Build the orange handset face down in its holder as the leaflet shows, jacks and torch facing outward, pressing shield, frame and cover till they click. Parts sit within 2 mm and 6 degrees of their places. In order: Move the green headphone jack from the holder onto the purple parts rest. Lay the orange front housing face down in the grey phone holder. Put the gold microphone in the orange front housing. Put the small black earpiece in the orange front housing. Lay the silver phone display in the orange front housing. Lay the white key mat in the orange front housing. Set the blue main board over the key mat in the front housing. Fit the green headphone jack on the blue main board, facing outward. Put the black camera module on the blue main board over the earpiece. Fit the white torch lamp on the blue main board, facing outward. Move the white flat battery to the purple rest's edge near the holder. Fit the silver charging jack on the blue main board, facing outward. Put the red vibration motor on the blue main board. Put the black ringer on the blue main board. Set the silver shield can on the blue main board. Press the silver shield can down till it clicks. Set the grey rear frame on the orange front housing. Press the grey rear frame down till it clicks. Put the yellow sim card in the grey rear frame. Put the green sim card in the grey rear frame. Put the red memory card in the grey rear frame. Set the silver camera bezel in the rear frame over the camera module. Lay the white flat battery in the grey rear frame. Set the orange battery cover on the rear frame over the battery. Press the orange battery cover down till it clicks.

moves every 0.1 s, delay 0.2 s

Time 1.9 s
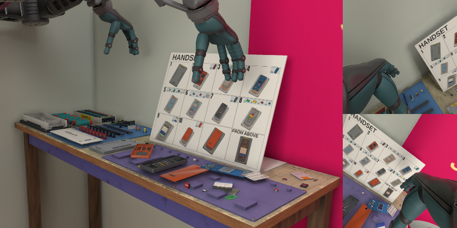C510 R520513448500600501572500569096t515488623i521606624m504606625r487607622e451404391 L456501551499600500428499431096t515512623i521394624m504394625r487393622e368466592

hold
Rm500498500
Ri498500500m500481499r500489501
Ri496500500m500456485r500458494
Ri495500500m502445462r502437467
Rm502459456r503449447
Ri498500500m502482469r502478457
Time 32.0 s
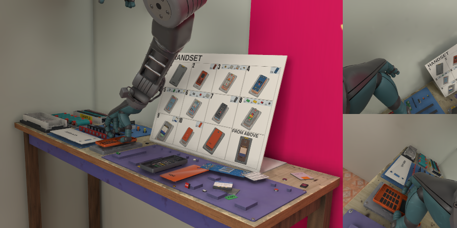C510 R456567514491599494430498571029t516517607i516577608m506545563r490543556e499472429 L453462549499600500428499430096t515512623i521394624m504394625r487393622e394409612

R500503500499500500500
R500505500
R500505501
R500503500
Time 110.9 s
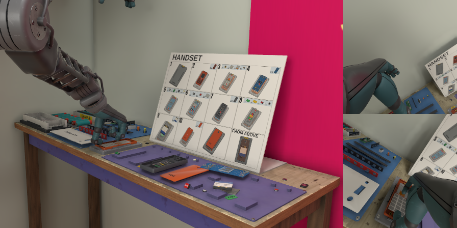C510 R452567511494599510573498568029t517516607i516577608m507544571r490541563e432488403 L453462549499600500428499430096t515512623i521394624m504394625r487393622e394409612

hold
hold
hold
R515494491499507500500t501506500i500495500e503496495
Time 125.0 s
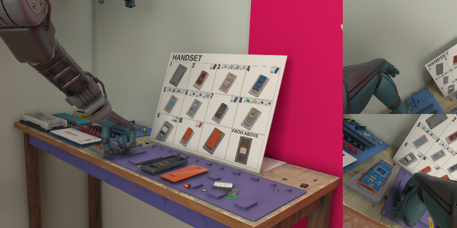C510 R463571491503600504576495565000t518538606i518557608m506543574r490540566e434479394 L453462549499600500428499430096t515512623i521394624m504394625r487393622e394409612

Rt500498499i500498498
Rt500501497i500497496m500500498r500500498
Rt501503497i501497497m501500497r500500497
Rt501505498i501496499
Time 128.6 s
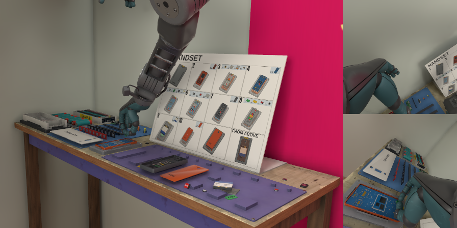C510 R463566525493600499441497581000t518537606i519554608m507545563r490543556e502471433 L453462549499600500429499430096t515512623i521394624m504394625r487393622e394409612

hold
hold
R500503500
R500505500
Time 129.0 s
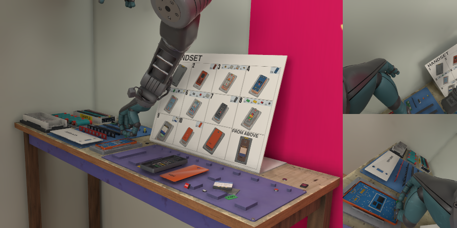C510 R463567526492600499435496576000t518537606i519554608m507545563r490543556e503472437 L453462549499600500428499430096t515512623i521394624m504394625r487393622e394409612

R499505500
R500503500
R500502500
hold
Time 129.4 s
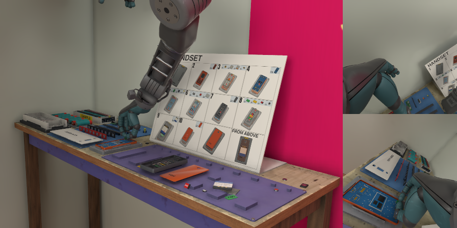C510 R462569527492600499435496576000t518537606i519554608m507545563r490543556e502473438 L453462549499600500428499430096t515512623i521394624m504394625r487393622e394409612

hold
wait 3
R501500499
hold
hold
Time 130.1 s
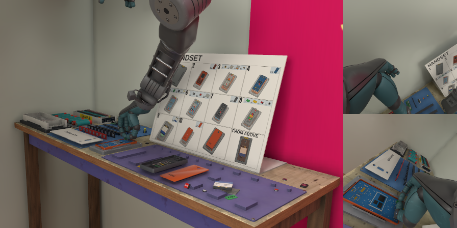C510 R463569527492600499435496576000t518537606i519554608m507545563r490543556e502473438 L453462549499600500428499430096t515512623i521394624m504394625r487393622e394409612

R500500500
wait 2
Rt500503498i500497498
Rt500501499i500499499
Rt500499500i500501500
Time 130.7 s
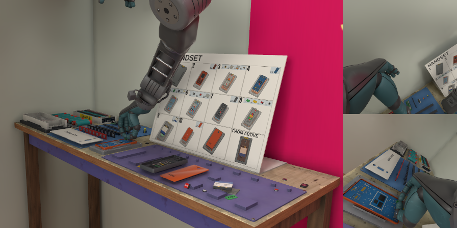C510 R463569526492600499435496576000t518537606i519554608m507545563r490543556e502473438 L453462549499600500428499430096t515512623i521394624m504394625r487393622e394409612

Rt500496501i499504500
Rt500495501i499505500
Rt500498500i499505500m500499504r500499504
Rm500499506r500497506
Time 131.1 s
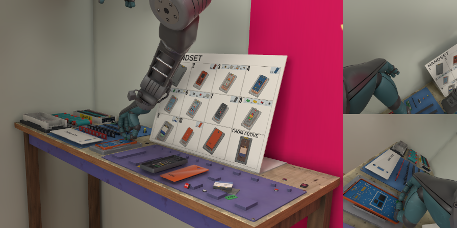C510 R463569526492600499435496576001t518534607i518557608m507545563r490543556e502473438 L453462549499600500428499430096t515512623i521394624m504394625r487393622e394409612

Rm500500506r500497507
R500499500m500500506r500499506
R500497500m500500502r500500504
R501494501m500500502
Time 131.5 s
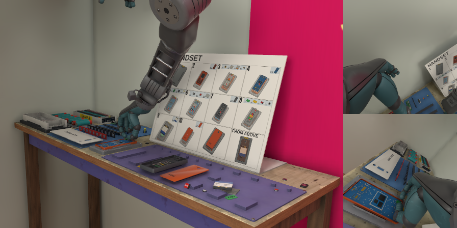C510 R463569526492600499435496576004t518533606i518561608m507544569r490540562e502473438 L453462549499600500428499430096t515512623i521394624m504394625r487393622e394409612

R504489503m500500502r500500501
R506486505r500500501
R505490504m500500502
hold
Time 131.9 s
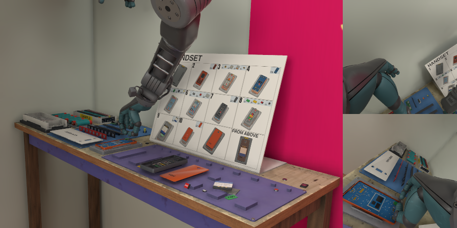C510 R464566527492600499436496576004t518533606i518561608m507544572r490540565e503472437 L453462549499600500428499430096t515512623i521394624m504394625r487393622e394409612

Rm500500502
hold
R499500499500502500500
R496499495499510499500
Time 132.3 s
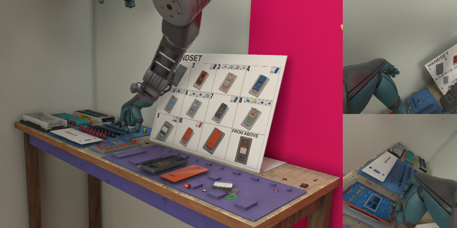C510 R465564528492600499435496576004t518533606i518561608m507544574r490540566e503471437 L453462549499600500428499430096t515512623i521394624m504394625r487393622e394409612

R493498490498519499500
R492498487498526499500
R493499489499529499500
R495500491499531498500
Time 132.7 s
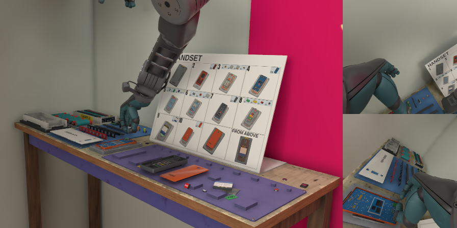C510 R463564525493600498450498587004t518533606i518561608m507544575r490540566e503470434 L453462549499600500428499430096t515512623i521394624m504394625r487393622e394409612

R498501493498532498500
R500501494498532498500
R502502495498532498500
R503502496498532497500
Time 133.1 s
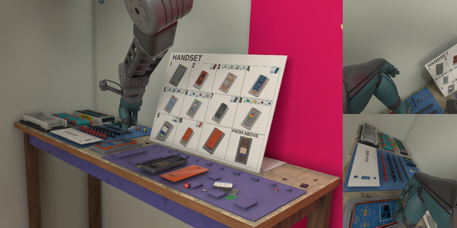C510 R461563522494600499493501600004t518533606i518561608m507544575r490540566e491476420 L453462549499600500428499430096t515512623i521394624m504394625r487393622e394409612

R503502497499532497500
R503502497499532497500
R503503498499532498500
R504503499499533498500
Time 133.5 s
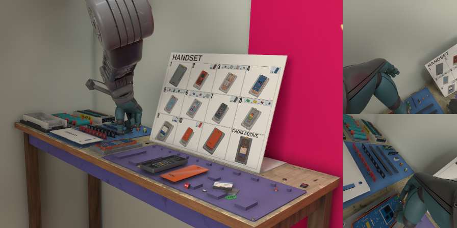C510 R463564520496600499537502593004t518533606i518561608m507544575r490540566e475485413 L453462549499600500428499430096t515512623i521394624m504394625r487393622e394409612

R504503499499533498500e458519509
R504503500499532498500e461518514
R505503501499531497500e462518518
R506503501499532498500e462517522
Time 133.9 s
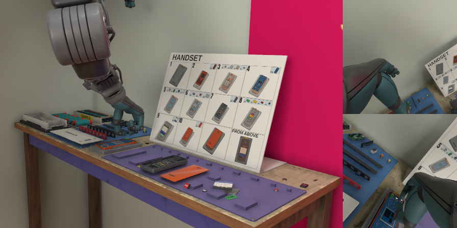C510 R465565520498600500575501566004t518533606i518561608m507544575r490540566e457493414 L453462549499600500429499430096t515512623i521394624m504394625r487393622e394409612

R506503502499532498500e465516525
R507503503499532498500e468514529
R508504503499532498500
R509504504500532498500e483511534
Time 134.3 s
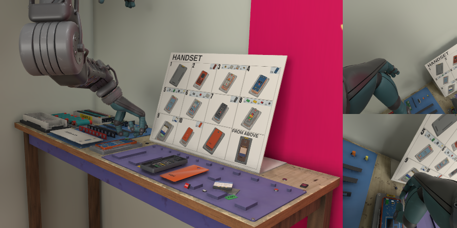C510 R468566520501600500597499526004t518533606i518561608m507544575r490540566e442499422 L453462549499600500428499430096t515512623i521394624m504394625r487393622e394409612

R511504506500531498500e502510534
R514504508500531498500e509509537
R516504510500531498500e501507539
R514505510501526499500
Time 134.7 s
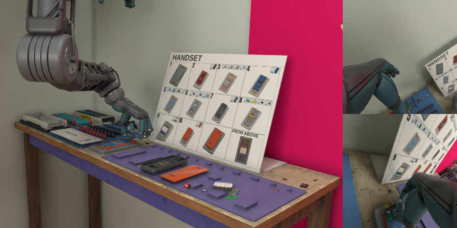C510 R472568522503600500598497480004t518533606i518561608m507544575r490540566e436504435 L453462549499600500429499430096t515512623i521394624m504394625r487393622e394409612

R511505509501519499500
R507503504500511499500
R503501501
hold
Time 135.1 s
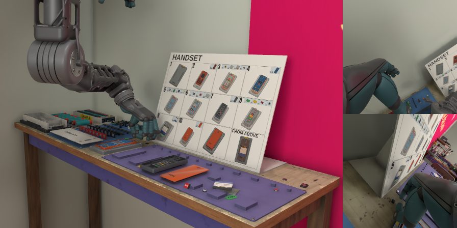C510 R478570526504600500586496448004t518533606i518561608m507544575r490540566e435506449 L453462549499600500429499430096t515512623i521394624m504394625r487393622e394409612

hold
R502504504500497500500
R504508507500496500500
R504508506500497500500
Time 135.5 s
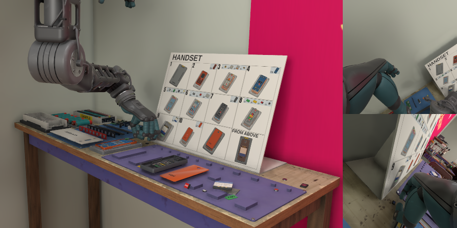C510 R478570526504600500585496447004t518533606i518561608m507544575r490540566e435506451 L453462549499600500428499430096t515512623i521394624m504394625r487393622e394409612

R501506503
R499504500
hold
hold
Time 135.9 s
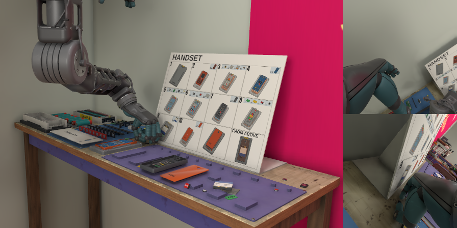C510 R479573528504600500587496450004t518533606i518561608m507544575r490540566e436506453 L453462549499600500428499430096t515512623i521394624m504394625r487393622e394409612

hold
Rt500505500i501494499
hold
Ri501495500
Rt500499500
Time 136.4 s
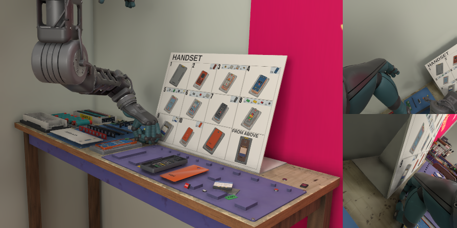C510 R479573528504600500587496450000t518536606i518558608m507544575r490540566e436506453 L453462549499600500428499430096t515512623i521394624m504394625r487393622e394409612

Rt500499498i500498498m500500499r500500499
Rt500502497i500496497m500500497r500500497
hold
Rt501505498i501496498m500500497r500500497
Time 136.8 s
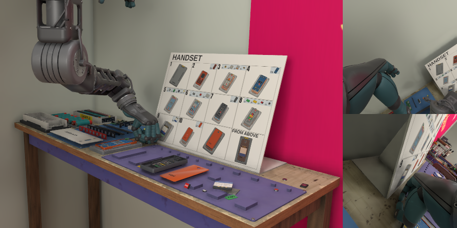C510 R479573528504600500587496450000t518536606i519555608m507544574r490540566e436506453 L453462549499600500428499430096t515512623i521394624m504394625r487393622e394409612

Ri501496499m500500497r500500497
Rm500500497
Rm500500497r500500497
Rm500500497r500501497
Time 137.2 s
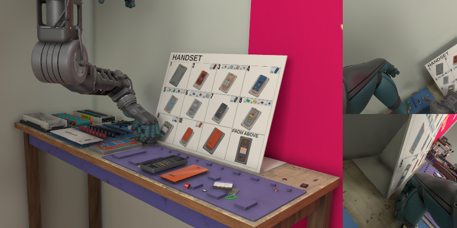C510 R479573528504600500587496450000t518536606i519555608m507544570r490540561e436506453 L453462549499600500428499430096t515512623i521394624m504394625r487393622e394409612

hold
R500498500i500496497m500500497r500501498
R500495500
R500489500m500500497r500501498
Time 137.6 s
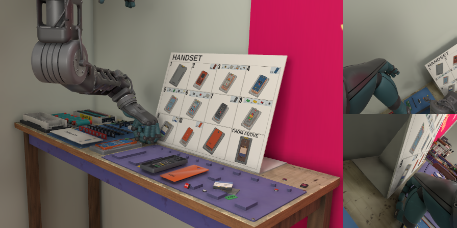C510 R479573528504600500587496450000t518536606i519555608m507544567r490541558e436506453 L453462549499600500428499430096t515512623i521394624m504394625r487393622e394409612

R500486500
R501489500
hold
hold
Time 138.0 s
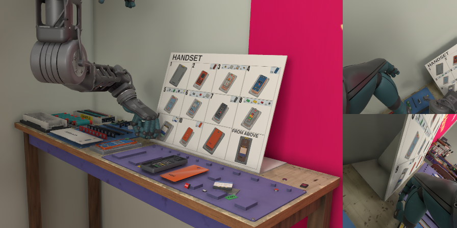C510 R479568528504600500587496450000t518536606i519555608m507544563r490542556e436506452 L453462549499600500428499430096t515512623i521394624m504394625r487393622e394409612

hold
R496497499500490501500
R492494498501480501500
R490494495501473501500e520496464
R489497495501471501500e527493461
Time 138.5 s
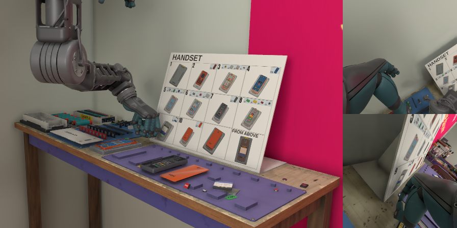C510 R479568528504600500589497455000t518536606i519555608m507544563r490542556e436506450 L453462549499600500428499430096t515512623i521394624m504394625r487393622e394409612

R490497495502469501500e527490461
R489498495502469501500e523488463
R488499494502469501500e524486465
R489500495503469501500e527484468
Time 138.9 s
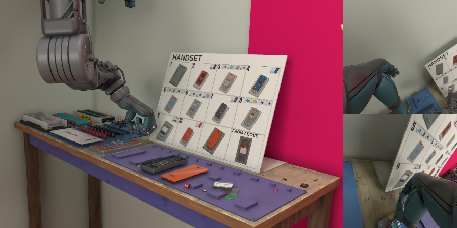C510 R474566526503600503600498494000t518536606i519555608m507544563r490542556e445504435 L453462549499600500428499430096t515512623i521394624m504394625r487393622e394409612

R489501495503468500500e529482471
R489502495503469500500
R491503496502475500500
R494504497502481500500
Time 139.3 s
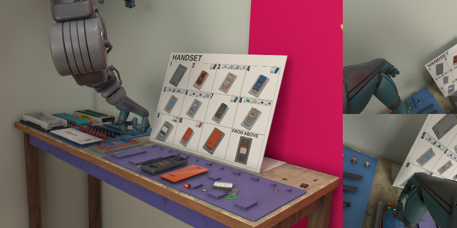C510 R469566524500600506592497538000t518536606i519555608m507544563r490542556e456497422 L453462549499600500428499430096t515512623i521394624m504394625r487393622e394409612

R496503499501489500500
hold
hold
hold
